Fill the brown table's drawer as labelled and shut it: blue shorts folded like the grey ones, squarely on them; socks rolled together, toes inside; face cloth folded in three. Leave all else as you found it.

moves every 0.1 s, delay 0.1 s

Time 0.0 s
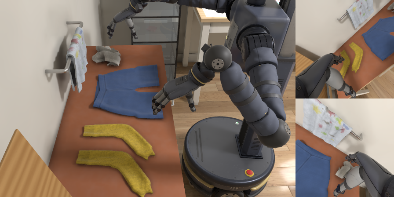C539 R473649550500600500400500507096t515488623i521606624m504606625r487607622l472604602e532625618 L524647422500600500600500493096t515512623i521394624m504394625r487393622l472396602e599657405

hold
B497500501
B488500502
B475500505
B464500508
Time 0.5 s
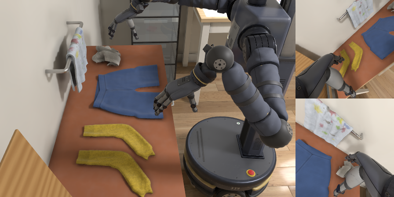C539 R476650549501600500400501507096t515488623i521606624m504606625r487607622l472604602e534625618 L527648422501600500600499493096t515512623i521394624m504394625r487393622l472396602e602657404

B454500510
L502499500 B446499511
B440499512
B437499512
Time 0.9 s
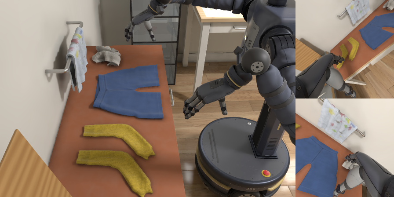C539 R497650543500600500400500503096t515488623i521606624m504606625r487607622l472604602e551625614 L552647417500600500600500497096t515512623i521394624m504394625r487393622l472396602e624657403

B435499511
B437499512
B441499511
B447500510
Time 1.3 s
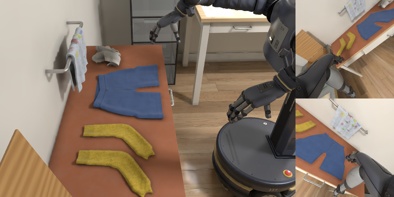C539 R528649536500600500400500499096t515488623i521606624m504606625r487607622l472604602e581625609 L589647413500600500600500501096t515512623i521394624m504394625r487393622l472396602e665657401

B455500508
B465500507
B477500506
B489500503
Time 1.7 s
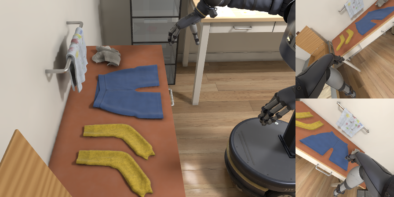C539 R544649534500600500400500497096t515488623i521606624m504606625r487607622l472604602e594625607 L606647412500600500600500503096t515512623i521394624m504394625r487393622l472396602e681657401

hold
hold
hold
hold
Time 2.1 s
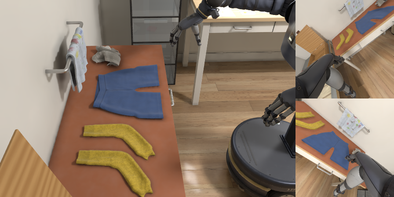C539 R544650533500600500400500497096t515488623i521606624m504606625r487607622l472604602e596625607 L607647411500600500600500503096t515512623i521394624m504394625r487393622l472396602e684657401

L498503505500500502500t500499500i500501500m500502500r500502500l500501501
L492508511500500503500t500490501i500510501m500510500r500510500l500507504
L485514520500500506500t500489501i500513501m500512500r500512500l500508504
L480518528500500508500t500485501i500514501m500512500r500512500l501508504
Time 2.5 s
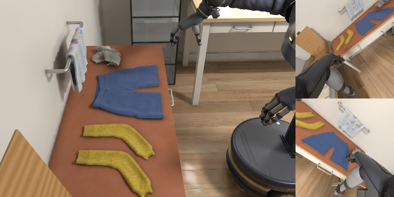C539 R545649533500600500400500497096t515488623i521606624m504606625r487607622l472604602e596625607 L604651416495600500600505503086t515504624i521403625m504402625r487402622l472401605e685660402

L478521533500500510500t500487500i500512500m500512500r500512500l501509504
L477523535500500511500t500487500i500512500m500512500r500512500l500507503
L477523536500500511500t500488500i500511500m500512500r500512500l500510502
L477523536500500510500t500498500i500500499m500501500r500506500l500508501
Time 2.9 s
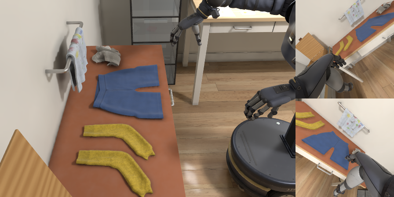C539 R545649533500600500400500497096t515488623i521606624m504606625r487607622l472604602e596625607 L593660431480598499598520503057t515489624i521418626m504416625r488416622l472411609e685665405

L478523536500500511500t500489499i500504499m500502499r500505500l500508500
L478523536500500511500t500499500i500504500m500504500r500503500l500501500
L478523536500500511500t500497500m500505500r500504500l500504500
L479523537500500511500m500504500
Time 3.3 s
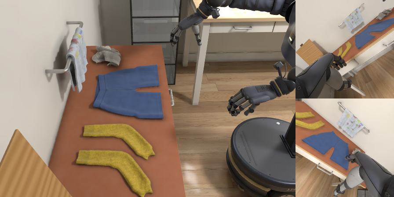C539 R545649533500600500400500497096t515488623i521606624m504606625r487607622l472604602e596625607 L583670446466594499594534503047t515484624i521423625m504421625r488421622l472418610e682670408

L479523537500500511500t501490499i500505500
L479523537500500511500t502476495i500511498m500505499
L480523537500500510500t500501500i500499500m500501500
L481523538500500510500
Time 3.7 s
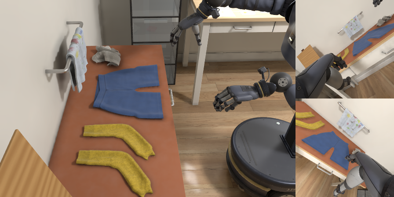C539 R545649533500600500400500497096t515488623i521606624m504606625r487607622l472604602e596625607 L574679460453588498588547503028t516470622i521430625m504424625r488423622l472421609e677681415

L481522538500500511500
L482522538500500511500
L482522538500500511500
L482523538500500511500
